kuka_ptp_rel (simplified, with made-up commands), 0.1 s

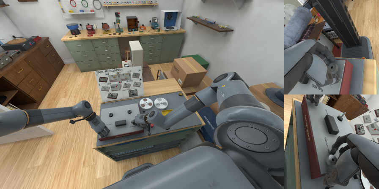R joints 59 64 -116 115 -15 -29 95, 405 -106 72, 0 0 -100, 75 66 0, 20, tips 18 21 107, 26 71 109, 6 44 75, -13 40 67. L joints 75 47 -121 74 -36 61 41, 439 160 87, 0 0 -100, 85 53 0, 34, tips 17 -22 124, 26 -72 125, 6 -72 125, -15 -72 121. Torso joints 831. Base. Head -19 49. Camera 124 -26 753, 62 -22 -75, -33 -94 0

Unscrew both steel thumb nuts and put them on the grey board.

R: PTP_REL {A1 0.30, A2 -0.09, A3 -0.16, A4 0.06, A5 0.20, A6 0.22, A7 -0.29}
R: GRIP(13.1)
L: PTP_REL {A1 -0.01, A2 -0.02, A3 0.00, A4 -0.05, A5 0.01, A6 0.02, A7 -0.01}
L: GRIP(23.1)
